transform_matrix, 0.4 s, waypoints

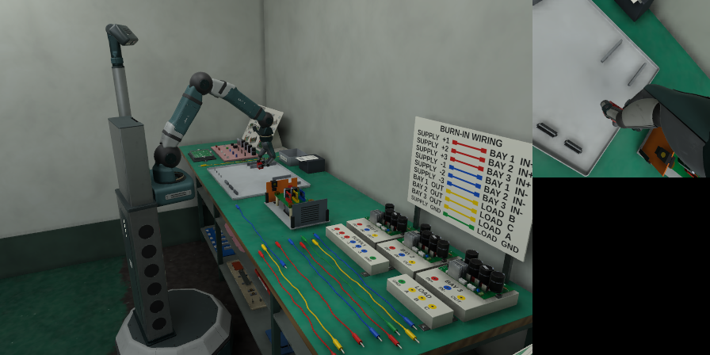R 508 -4 932, -58 12 -80, 79 -15 -60, 0, tips 57 54 111, 20 46 120, 5 35 74. Base. Camera -385 -1646 1527, 46 82 -33, 87 -50 -3
matrix: 0.193 0.788 -0.585 0.508 0.981 -0.155 0.116 -0.004 0.001 -0.596 -0.803 0.932; gripper: 0.000; thumb: 0.057 0.054 0.111; index: 0.020 0.046 0.120; middle: 0.005 0.035 0.074
base: 0.000 0.000 0.000

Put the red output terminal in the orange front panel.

matrix: 0.264 0.772 -0.579 0.530 0.965 -0.211 0.158 -0.105 0.000 -0.600 -0.800 0.939; thumb: 0.050 0.057 0.112; index: 0.020 0.042 0.118
